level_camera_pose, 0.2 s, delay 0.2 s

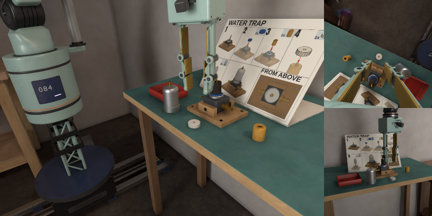R 84 199 562, 1 100 0, -76 1 65, 52. Camera 330, -4 43 90, 100 9 0
R521550391501600500424501565052

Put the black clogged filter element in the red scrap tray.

R535543403500600500419500558052
